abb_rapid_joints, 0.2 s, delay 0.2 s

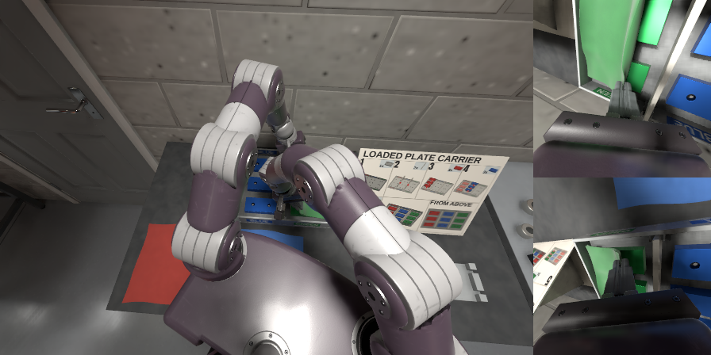R joints -56 44 34 72 -28 48 54, 342 93 76, 17 -38 -91, -38 83 -41, 2. L joints 9 47 26 81 53 30 -33, 523 175 75, 17 -38 -91, -37 83 -41, 3. Torso joints 779. Base. Camera 2 34 819, 44 24 -86, 48 -88 0
T_ROB_R: MoveAbsJ [-56.3,43.8,34.1,71.9,-28.2,47.5,54.4], vmax, fine, tool0;
T_ROB_R: g_MoveTo 2.2;
T_ROB_L: MoveAbsJ [9.2,46.5,25.8,81.5,52.9,29.9,-32.6], vmax, fine, tool0;
T_ROB_L: g_MoveTo 2.6;
Set_torso [779.0];
Set_base [0.0,0.0,0.0];

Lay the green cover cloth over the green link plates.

T_ROB_R: MoveAbsJ [-56.8,45.1,33.9,70.8,-28.0,47.4,54.7], vmax, fine, tool0;
T_ROB_R: g_MoveTo 0.0;
T_ROB_L: MoveAbsJ [9.8,46.9,26.4,81.1,53.7,29.6,-34.1], vmax, fine, tool0;
T_ROB_L: g_MoveTo 5.4;
Set_base [0.2,0.1,0.0];
